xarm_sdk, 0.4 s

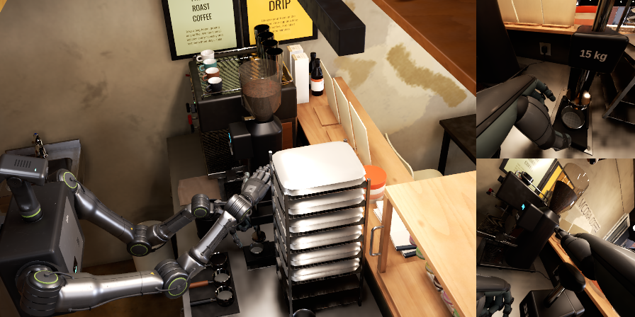R 817 188 291, 28 43 -86, 46 72 52, 33, tips 66 123 88, 32 167 120, 5 183 121, -21 172 116, -47 146 101. L 766 188 87, 33 -47 -82, -82 -57 0, 55, tips 18 -6 148, 18 -106 149, 7 -52 89, -12 -48 78, -25 -47 71. Camera 601 -1402 1652, 8 81 -59, 98 -16 -9
right.set_servo_cartesian([817.2, 188.2, 290.9, 148.9, 0.3, 147.6])
right.set_gripper_position(248)
right.move_thumb(66.2, 123.5, 88.4)
right.move_index(31.6, 166.6, 120.5)
right.move_middle(5.2, 182.6, 121.4)
right.move_ring(-20.8, 172.0, 115.9)
right.move_little(-47.3, 145.9, 101.5)
left.set_servo_cartesian([766.0, 188.3, 87.3, 179.8, -34.8, -54.9])
left.set_gripper_position(408)
left.move_thumb(18.0, -6.3, 148.1)
left.move_index(18.1, -105.8, 149.4)
left.move_middle(7.0, -52.0, 88.7)
left.move_ring(-11.9, -47.5, 78.3)
left.move_little(-25.5, -46.9, 70.8)

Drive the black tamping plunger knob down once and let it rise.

right.set_servo_cartesian([817.6, 189.1, 282.5, 148.9, 0.2, 147.6])
right.set_gripper_position(252)
right.move_thumb(66.9, 123.8, 88.5)
right.move_index(32.0, 170.1, 116.1)
right.move_middle(4.8, 182.2, 121.9)
right.move_ring(-20.7, 172.1, 115.8)
right.move_little(-47.4, 145.5, 101.0)
left.set_servo_cartesian([785.4, 161.3, 62.9, 179.9, -34.8, -54.9])
left.set_gripper_position(387)
left.move_thumb(18.1, -9.3, 148.1)
left.move_index(18.1, -103.3, 149.4)
left.move_middle(7.0, -52.0, 88.8)
left.move_ring(-11.3, -47.5, 78.4)
left.move_little(-24.6, -46.9, 70.5)
